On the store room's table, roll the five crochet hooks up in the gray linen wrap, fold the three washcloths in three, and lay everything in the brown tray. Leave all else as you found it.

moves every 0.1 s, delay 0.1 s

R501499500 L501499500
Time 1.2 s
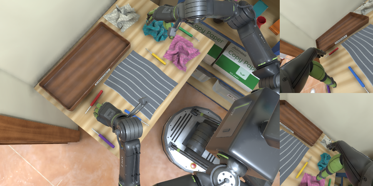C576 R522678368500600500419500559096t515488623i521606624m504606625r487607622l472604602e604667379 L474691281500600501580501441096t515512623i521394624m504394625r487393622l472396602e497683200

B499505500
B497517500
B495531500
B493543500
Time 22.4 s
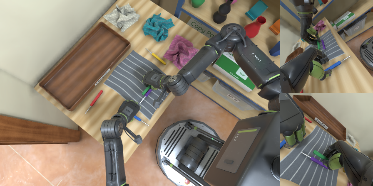C576 R513718316500600500422500562008t515537624i521561625m504561625r487561623l473559609e591666352 L493719284500600501446501416030t515475624i521431625m504431626r488431622l473428609e488684192

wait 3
R501499500
hold
L501499500
R501499500
hold
Rt500510496m499500500r500498499
R501501500 L501501499e499497500
R500503500 L501504499m500501500r500501500l500501500
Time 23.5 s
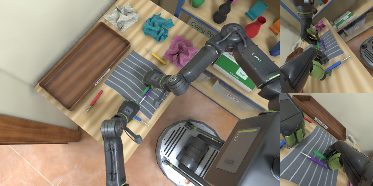C576 R513718317500600500422500562008t515537624i521561625m504561625r487561623l473559609e592666352 L494719284500600500446500416030t515475624i521431625m504431626r488431622l473428609e488684192

R500505499 L500506498t500499500i500501500
R500506499 L500507498i499500500
R500506499 L500508498t501495499i500502499m500502499l500501500
R500507499501501500500 L501509499t500501500i500499500m500501500
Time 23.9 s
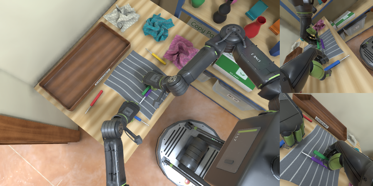C576 R513721317500600499422500562009t515538623i521561625m503562625r487560622l473559609e592668352 L493722284500600500446500416028t515475624i521431625m504432626r488431622l473429609e488684191

R500507499 L501508499t500497500i500502500m500502500
R500506499 L501507500t500494499i500503500m500502500
R500505500 L501506500t501490498i500506499m500503499
R500504500 L501505500t500502500i500500501m500499500
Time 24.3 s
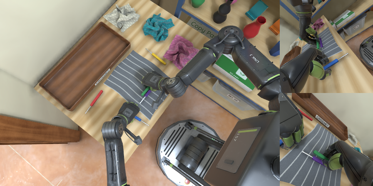C576 R513724317500600500422500563009t515538623i521561625m503562625r487560622l473559609e591669351 L493726283500600500446500416021t515470624i521434625m504434625r488431622l473430609e489686191

Lm500498500
Lt499507502i500497501
L501500499
Li500497500
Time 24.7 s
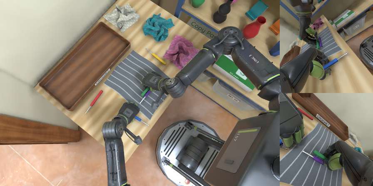C576 R512725317500600500422500563009t515538623i521561625m503562625r487560622l473559609e591670351 L493727284500600501446501416024t515473624i521435625m504433625r488431622l473430609e489686191

Lt500501500i500497500
Li500497500
Rt499507498i500494498 Lt500495500i500504500m500504500r500506500l500505500
Rt500502499i500498499r500499500
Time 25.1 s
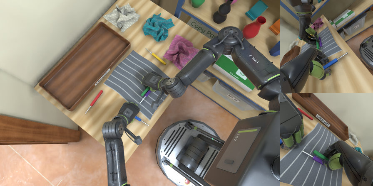C576 R512725317500600500422500563009t515537623i521561625m503562625r487560622l473559609e591670351 L493727283500600500446500416025t515473624i521432625m504434625r488433622l473430609e489686191

Rt500499500i500501500m500501500r500501500l500501500 Lm500505500r500506500l500505500
Rt500497500i500503500m500504500r500504500l500504500 Lt500494500i500505500m500505500r500506500l500505500
Rt500496500i500505500m500506500r500505500l500506500 Lt500494499i500505500m500505500r500506500l500505500
Rt500492500i500506500m500504500r500507499l500508500 Lt500493499i500505500m500505500r500506500l500505500
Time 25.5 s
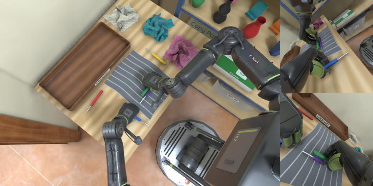C576 R512725317500600500422500563013t515535623i521563625m503564625r487563622l473561609e591670351 L493727283500600500446500416016t515470625i521438625m504439625r488440622l472437609e489686191

Rt500493501i500504500l500508500 Lt500493499i500505500m500505500r500506499l500505500
Lt500499500i500505500m500505500r500506499l500505500
Rt500497501r500501500 Lt500497499i500502499m500500499r500501499l500505500
Lt501492497i500503498m500500499r500501500
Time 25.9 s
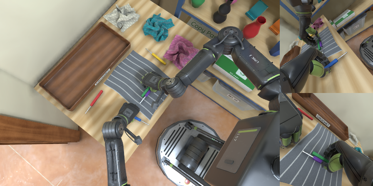C576 R512725317500600500422500563025t515527624i521567625m503567625r487569621l473569609e591670351 L493727284500600501446500416010t515468625i521442626m504444626r487445622l472443609e489686191

Rr500499500 Lt501487496i500504498m500500499r500501500
Lt501486496m500502499r500501500
Rt500499500i500501500m501501500r501500500l500501500 Lt501488496i499506498r501503499
R501495500 Lt501489497m500503499
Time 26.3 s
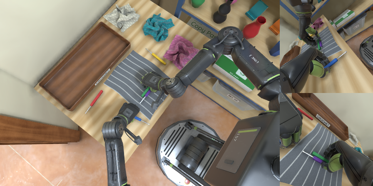C576 R512725317500600500422500563026t515526625i521567625m503567625r487568622l473570609e591670351 L493727283500600500446500416009t515465624i521442625m504442625r487445622l472445609e489686191

R501492499r500501500
Rm500501500 Lt500489497r500502499
R501498500
R501499500
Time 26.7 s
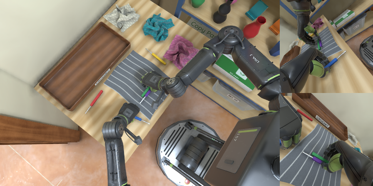C576 R512723317500600500422500563028t515526625i521568625m504568625r487569622l473571609e591669351 L493727283500600500446500416008t515465624i521442625m504443625r488445622l472445609e489686191

hold
R501498500t500499500r500501500l500501500 L501499500
R501491500 L501494500
R502484502500501500500i500501500m500501500 L501487500
R504480504 L501481500
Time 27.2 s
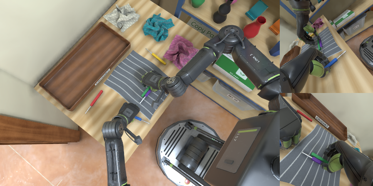C576 R512721317500600500422500563028t515525625i521568625m504568625r487570622l473571609e591668351 L493726284500600500446500416008t515465624i521441625m504443625r487446622l472445609e489686191

R506479507500502500500 L501479500500499500500
R507483512500506500500 L501480501500496500500
R508489516500510500500 L500482502500493500500
R507493516500513500500 L500486503500490500500
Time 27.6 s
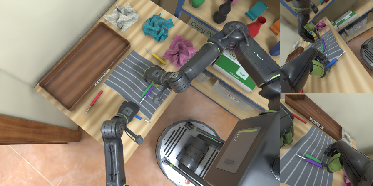C576 R515713322500600500428500570029t515525625i521569625m504569625r487570622l473571609e593664353 L493717284500600500451500413008t515465624i521441625m504443625r487446622l472445609e487682191

R506494516500515500500 L500490503500488500500
R505496516500516500500 L500492503500488500500
R505496516500516500500 L499493503500487500500
R505497516500516500500 L499494504500486501500t499489496
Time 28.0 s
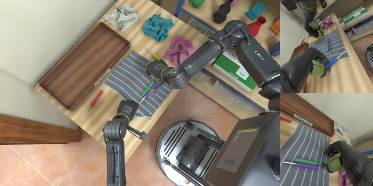C576 R517712328500600500444500583029t515525625i521569625m504569625r487570622l473571609e593663353 L493714285500600500465500406008t515465624i521441625m504443625r487446622l472445609e487681190

R506497517500517500500 L500495504500486501500
R506497516500518500500 L500496504500486500500
R505497516500518500500e496496499 L500496504500485500500
R505498516500518500500e494488499 L500497504500485501500
